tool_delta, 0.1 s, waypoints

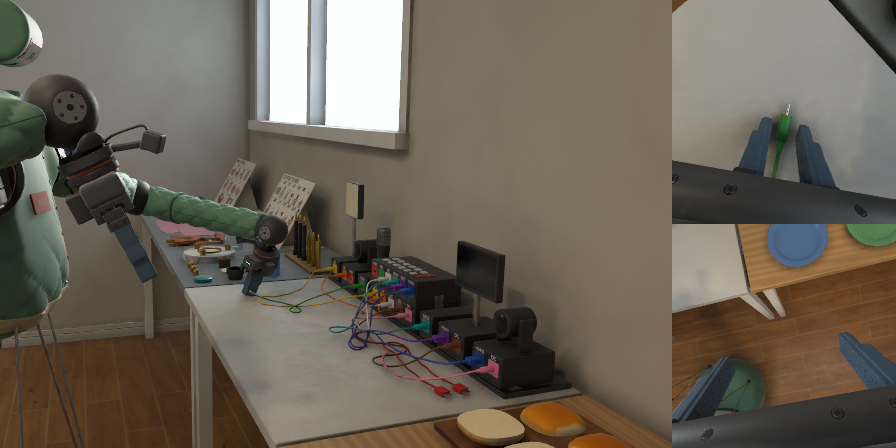R -249 196 838, 39 91 15, 36 0 -93, 110. L -245 528 1900, -34 91 24, 58 0 82, 26. Base. Camera 549, 0 17 99, 100 -2 0

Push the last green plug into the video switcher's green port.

R499501500500499500500 L498500505500500500500 B500500500
